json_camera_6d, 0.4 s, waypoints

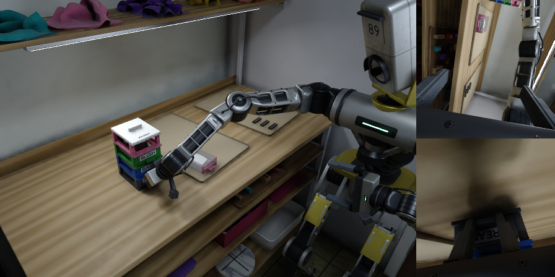R -196 154 1103, -45 39 80, -73 36 -58, 31. L 370 128 918, -69 -23 69, -11 -90 -42, 110. Base. Camera 738, 1 -85 -53
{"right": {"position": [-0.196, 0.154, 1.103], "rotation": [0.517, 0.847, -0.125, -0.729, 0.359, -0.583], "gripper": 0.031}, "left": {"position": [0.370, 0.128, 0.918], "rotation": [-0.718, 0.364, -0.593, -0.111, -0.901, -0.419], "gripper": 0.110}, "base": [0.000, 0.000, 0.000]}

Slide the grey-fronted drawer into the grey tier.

{"right": {"position": [-0.197, 0.153, 1.103], "rotation": [0.517, 0.847, -0.125, -0.729, 0.359, -0.583], "gripper": 0.046}, "left": {"position": [0.370, 0.128, 0.919], "rotation": [-0.718, 0.364, -0.593, -0.111, -0.901, -0.419], "gripper": 0.110}, "base": [0.000, 0.000, 0.000]}
